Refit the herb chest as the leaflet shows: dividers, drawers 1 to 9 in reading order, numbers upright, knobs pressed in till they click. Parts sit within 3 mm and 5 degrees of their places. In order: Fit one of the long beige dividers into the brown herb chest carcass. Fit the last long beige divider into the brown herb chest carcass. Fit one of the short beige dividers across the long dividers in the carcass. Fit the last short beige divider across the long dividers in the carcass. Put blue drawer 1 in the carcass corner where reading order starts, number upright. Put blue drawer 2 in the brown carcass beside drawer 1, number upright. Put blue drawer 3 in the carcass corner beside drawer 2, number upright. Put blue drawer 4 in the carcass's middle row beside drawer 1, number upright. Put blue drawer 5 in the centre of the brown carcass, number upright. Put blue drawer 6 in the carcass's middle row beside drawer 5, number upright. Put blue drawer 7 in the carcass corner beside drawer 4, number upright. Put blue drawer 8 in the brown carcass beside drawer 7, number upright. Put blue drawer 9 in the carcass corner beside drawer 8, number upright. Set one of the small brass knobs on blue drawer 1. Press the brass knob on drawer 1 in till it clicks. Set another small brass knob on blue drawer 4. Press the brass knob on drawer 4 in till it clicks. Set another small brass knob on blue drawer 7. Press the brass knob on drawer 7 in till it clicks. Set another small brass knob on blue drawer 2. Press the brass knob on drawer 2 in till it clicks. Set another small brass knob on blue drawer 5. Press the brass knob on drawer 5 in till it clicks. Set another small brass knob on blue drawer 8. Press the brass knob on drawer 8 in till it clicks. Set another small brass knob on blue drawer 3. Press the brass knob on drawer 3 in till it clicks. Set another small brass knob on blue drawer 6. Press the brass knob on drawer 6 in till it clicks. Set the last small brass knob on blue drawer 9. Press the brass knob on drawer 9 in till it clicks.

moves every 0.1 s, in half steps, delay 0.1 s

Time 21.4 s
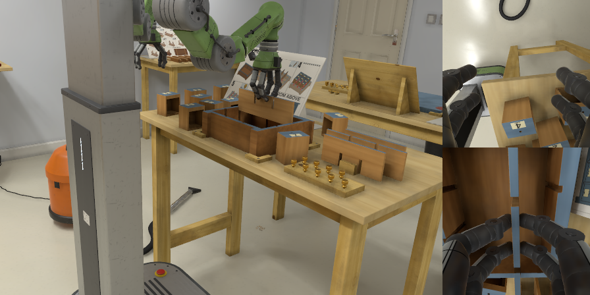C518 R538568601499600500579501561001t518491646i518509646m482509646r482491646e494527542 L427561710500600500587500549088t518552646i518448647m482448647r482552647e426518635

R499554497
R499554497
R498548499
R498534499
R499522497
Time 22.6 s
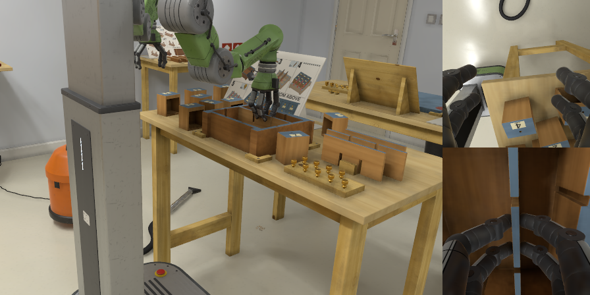C518 R538584601499600500579501561002t518491646i518509646m482509646r482491646e493535540 L427561710500600500587500549088t518552646i518448647m482448647r482552647e426518635

Rt500498500i500501500m500501500r500499500
Ri500501499m500501499r500499499
Rt500498500i500502500m500502500r500498500
Rt500494500i500507500m500506500r500493500
Rm500506500
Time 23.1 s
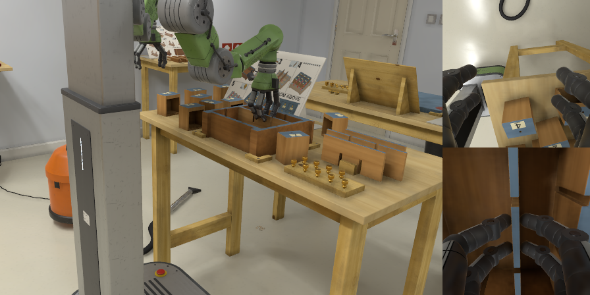C518 R538584601499600499579501561008t518488646i518512646m482512646r482488647e493535540 L427561710500600500587500549088t518552646i518448647m482448647r482552647e426518635

R499498497
Ri500502500m500502500r500498500
R499492497
R499480497
R501456498
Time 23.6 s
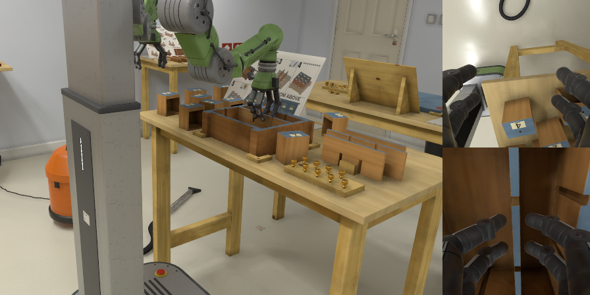C518 R538583601499600500579501561019t518483646i518518647m482517646r482482647e493535540 L427561710500600500587500549088t518552646i518448647m482448647r482552647e426518635

R502430497
R525428495t500497500i500503500m500503500r500497500
R564454490
R596482485i500502500e545474530 Le500502500
R610498479
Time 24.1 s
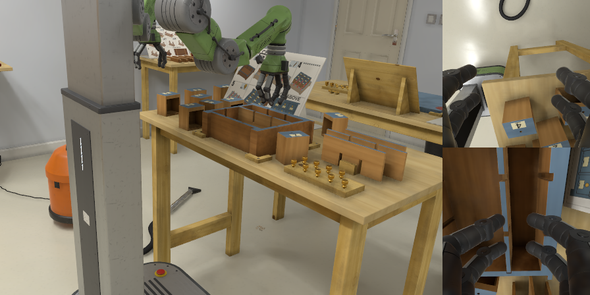C518 R547570599499600500579501561024t518480646i518520647m482520646r482480647e497529544 L427561710500600500587500549088t518552646i518448647m482448647r482552647e426518635

R609506469
R602508455
R590508437
R577508419501500496500
R565510409
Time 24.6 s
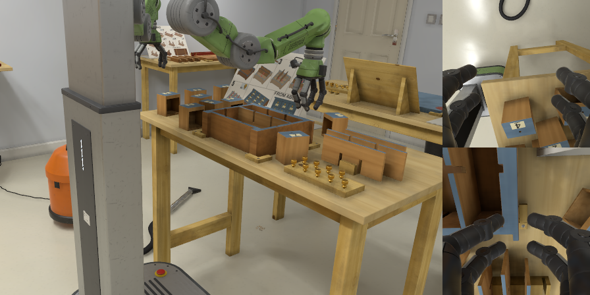C518 R574571588498600500579502561024t518480646i518520647m482520646r482479647e510525548 L427561710500600500587500549088t518552646i518448647m482448647r482552647e426518635

R558510402
R555510399
R552508400
R553508398
R552510400
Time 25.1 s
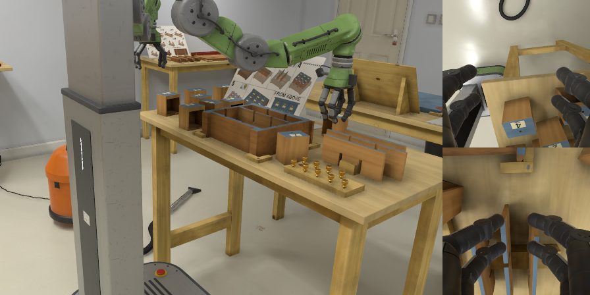C518 R589574563499600500579500561024t518480646i518520647m482520646r482479647e516525541 L427560710500600500587500549088t518552646i518448647m482448647r482552647e426518635

R550508403
R545508410
R537506426
R526504450
R512500474
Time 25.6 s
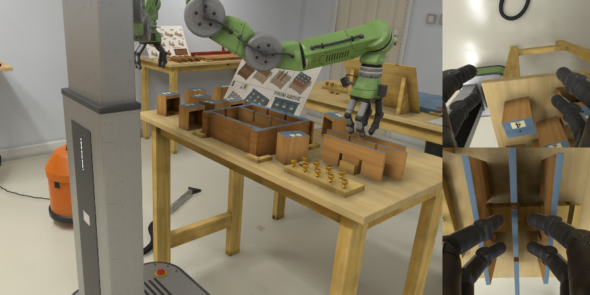C518 R601576540499600500579500561024t518480646i518520647m482520646r482479647e525524535 L427560710500600500587500549088t518552646i518448647m482448647r482552647e426518635

R502498489
hold
hold
hold
hold
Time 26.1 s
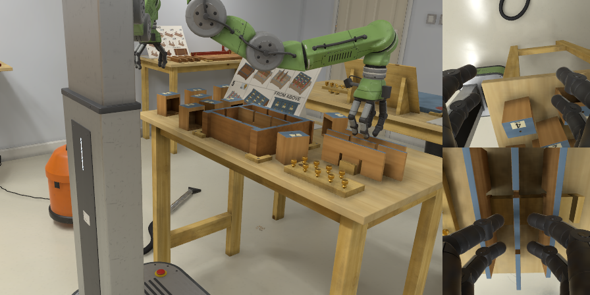C518 R602576538500600500579500561024t518480646i518520647m482520646r482479647e526524534 L427560710500600500587500549088t518552646i518448647m482448647r482552647e426518635

hold
R499500502
hold
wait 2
R498506499
R498516496
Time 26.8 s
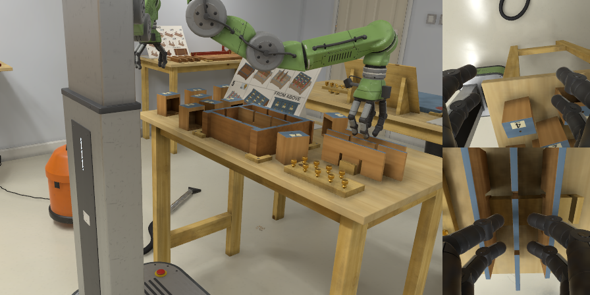C518 R602576538500600500579500561024t518480646i518520647m482520646r482479647e526524534 L427560710500600500587500549088t518552646i518448647m482448647r482552647e426518635

R498526496
R498530499501500498500
R497526501
R498520499
R498510499
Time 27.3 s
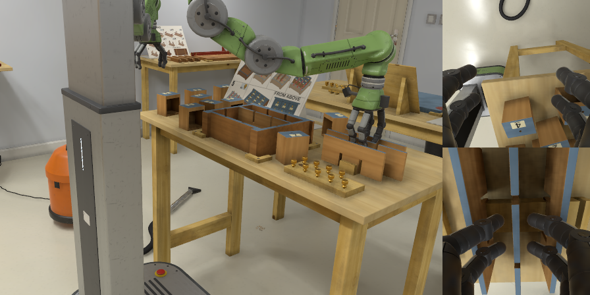C518 R602583538500600500579500561024t518480646i518520647m482520646r482479647e525526534 L427560710500600500587500549088t518552646i518448647m482448647r482552647e426518635

R498502499
hold
Rt500502500i500497500m500497500r500503500
Rt500504500i500495500m500495500r500505500
Rt500504500i500495500r500505500
Rt500504500i500495500m500495500r500505500
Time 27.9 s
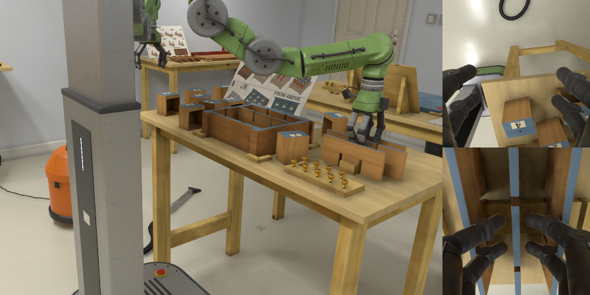C518 R602584538500600500579500561019t518482646i518517647m482517647r482482647e525526534 L427560710500600500587500549088t518552646i518448647m482448647r482552647e426518635

Rt500504500i500495500m500495500r500505500
Rt500504500i500495500m500495500r500505500
Rt500504500i500495500m500495500r500506500
Rt500504500i500495500m500495500r500506500
Rt500504501i500494500m500495500r500501500
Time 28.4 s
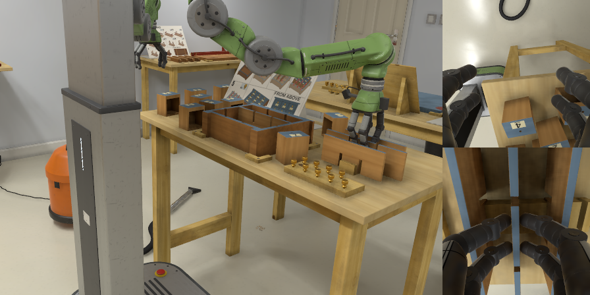C518 R602584538500600500579500561007t518488646i518511647m482511647r482488647e525526534 L427560710500600500587500549088t518552646i518448647m482448647r482552647e426518635

Rt500501500i500497499m500498499r500503499
Rt500510495i500484492m500484492r500517492
Rt500520489i500471482m500472483r500531482
R498498499t500526484i500464475m500464476r500538474
R498486499i500465476r500537475
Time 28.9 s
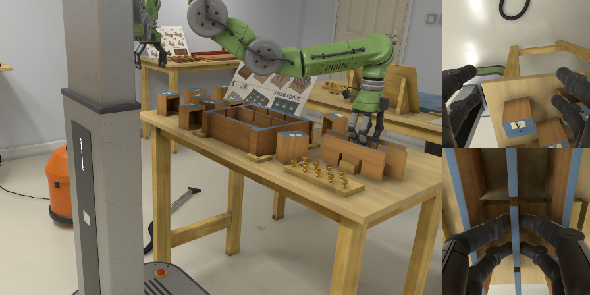C518 R602584538500600500579500561002t518490646i518508646m482509646r482491647e525526534 L427560710500600500587500549088t518552646i518448647m482448647r482552647e426518635

R498472499
R498460499t500523486r500536476
R498450499
R499438497
R496430502
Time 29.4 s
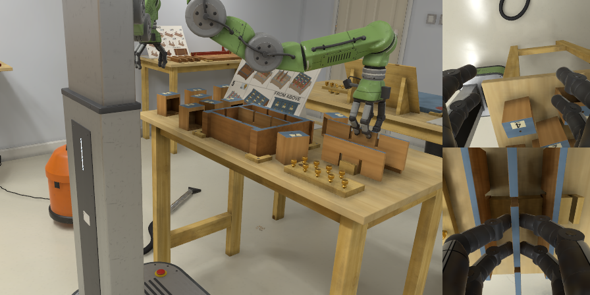C518 R602577538501600500579499561001t518491646i518508646m482509646r482491646e525524534 L427560710500600500587500549088t518552646i518448647m482448647r482552647e426518635

R486426522
R471428543
R457450568
R445476586
R440490594
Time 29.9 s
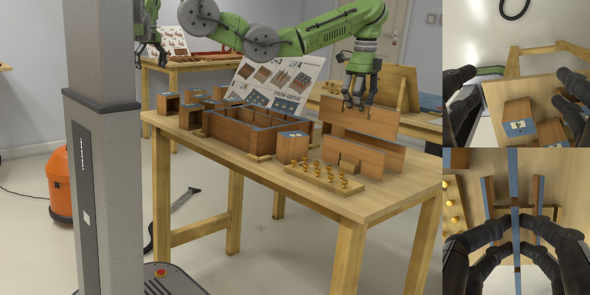C518 R597560547501600500579499561001t518491646i518508646m482509646r482491646e523519536 L427560710500600500587500549088t518552646i518448647m482448647r482552647e426518635

R441490596499500502500
R443492594
R441492593
R441492593500500500500
R440490590
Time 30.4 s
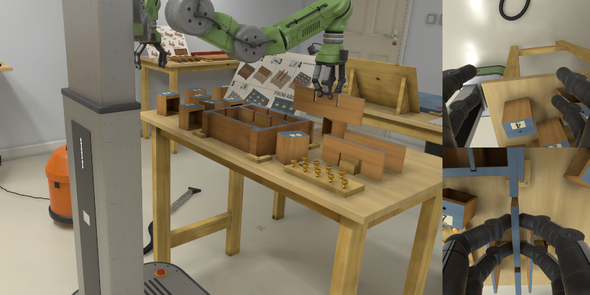C518 R580557574501600499579500561001t518491645i518508646m482509646r482491646e514520544 L427560710500600500587500549088t518552646i518448647m482448647r482552647e426518635

R432492585
R423492576
R413490560
R401490540500500500500
R395492514
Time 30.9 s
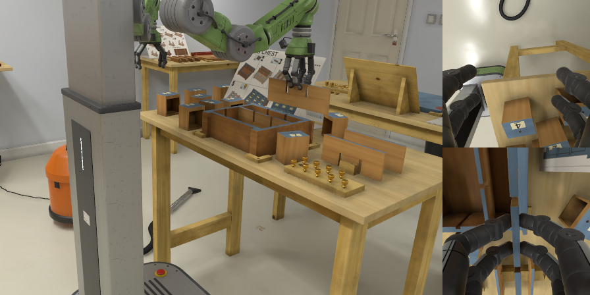C518 R563555594502600498579500561001t518491645i518508646m482509646r482491646e506520548 L427561710500600500587500549088t518552646i518448647m482448647r482552647e426518635

R392492493
R391494480
R394498475
R410516476499500502500
R431534481
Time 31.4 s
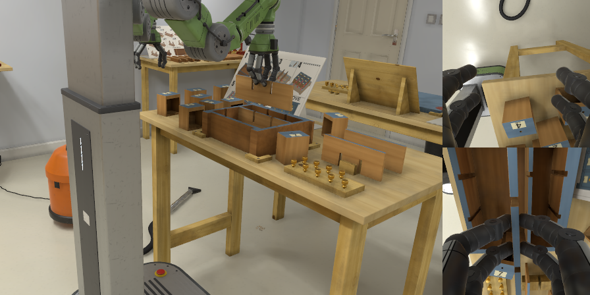C518 R532554593503600498579499561001t518491645i518508646m482509646r482491646e490519537 L427560710500600500587500549088t518552646i518448647m482448647r482552647e426518635

R460540488
R484532494
R497518498
R499506497
hold
